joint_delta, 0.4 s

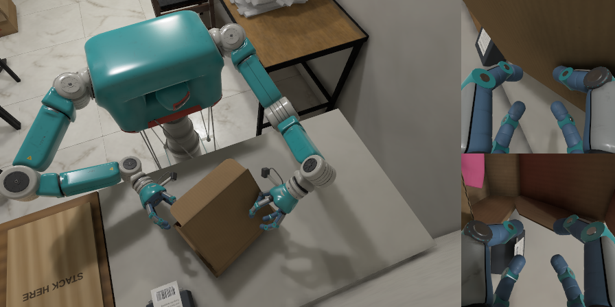R joints 71 57 -87 129 -21 -69 147, 526 -123 138, 94 34 -8, 29 -62 73, 46, tips 0 -29 123, 30 0 123, 0 30 123, -30 0 123. L joints 67 23 -7 56 77 -93 16, 625 117 154, 7 -77 -63, -97 9 -22, 46, tips 0 29 123, 30 0 124, 0 -30 123, -30 0 123. Torso joints 354. Base. Camera 811 -25 944, -46 16 -88, 39 92 -3

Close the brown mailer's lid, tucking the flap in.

R495504501509496494498501t500500499i500500500m500499500r500500500 L500500500501500500500501t500501500i501500499m500500499r500500501 B500500500
